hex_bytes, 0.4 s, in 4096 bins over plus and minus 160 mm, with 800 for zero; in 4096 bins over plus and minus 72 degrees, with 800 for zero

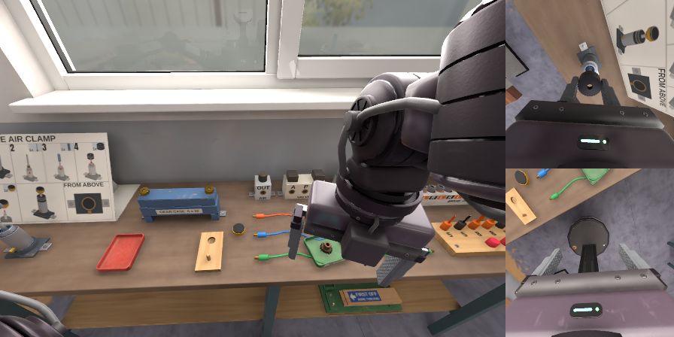R 119 268 138, 0 100 0, 95 0 -31, 110. L -682 378 323, 0 100 0, 46 0 89, 42. Base. Camera 549, 0 60 80, 100 0 0

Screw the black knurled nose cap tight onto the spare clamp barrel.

8017FB80080080080000080980E92F800800800B5B800800800
